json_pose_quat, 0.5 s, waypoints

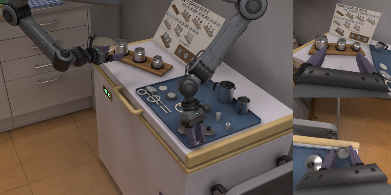R -148 -452 29, -34 -33 -88, -85 51 14, 42. L 264 21 119, 84 -49 -23, -51 -86 0, 94. Base. Camera -1231 -519 951, 80 20 -57, 26 -97 3
{"right": {"position": [-0.148, -0.452, 0.029], "rotation": [0.237, 0.494, -0.835, 0.057], "gripper": 0.042}, "left": {"position": [0.264, 0.021, 0.119], "rotation": [0.165, 0.755, -0.205, 0.600], "gripper": 0.094}, "base": [0.000, 0.000, 0.000]}

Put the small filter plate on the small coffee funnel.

{"right": {"position": [-0.134, -0.445, 0.062], "rotation": [0.232, 0.492, -0.837, 0.057], "gripper": 0.034}, "left": {"position": [0.264, 0.021, 0.120], "rotation": [0.164, 0.756, -0.205, 0.599]}}
